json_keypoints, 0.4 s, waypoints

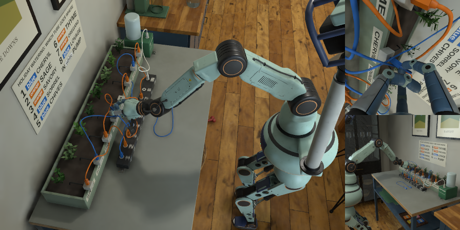R 751 97 973, 89 -12 -45, 43 -11 89, 14, tips 0 27 103, 8 3 141, -9 3 143. Base. Camera 330 960 2072, 11 -63 -77, -98 -18 1
{"arm": {"points": [644.5, 111.1, 1026.6, 743.5, 98.7, 957.8, 758.3, 94.8, 988.3], "thumb": [0.0, 27.3, 103.1], "index": [8.1, 3.0, 141.5], "middle": [-8.8, 3.0, 142.8]}, "base": [0.0, 0.0, 0.000]}

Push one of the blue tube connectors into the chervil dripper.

{"arm": {"points": [644.9, 110.7, 1005.8, 746.2, 97.7, 941.7, 755.9, 95.2, 961.5], "thumb": [0.0, 26.7, 102.2], "index": [-5.5, -0.5, 132.8], "middle": [4.9, -1.9, 134.8]}, "base": [0.0, -0.2, 0.000]}
